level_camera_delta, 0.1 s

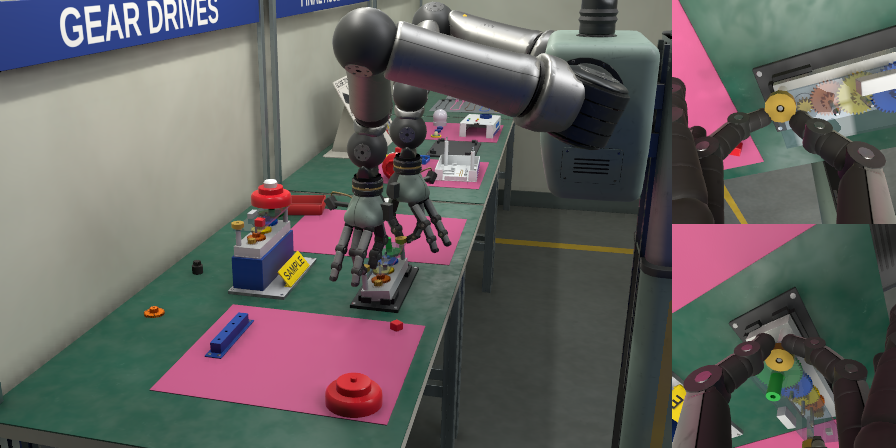R 147 559 1578, 0 100 2, 77 1 -64, 5, tips 0 -17 145, 23 89 140, 0 5 144, -23 86 141. L 58 559 1415, 1 100 -1, 60 0 80, 14, tips 0 14 143, 23 -84 143, 0 -18 146, -23 -78 145. Base. Camera 642, 0 32 95, 100 1 0

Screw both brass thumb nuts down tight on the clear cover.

R497500491498498501495t500523489i500499501m500476485r500493504 L497501503501474501501t500501500i500502502m500501500r500500500
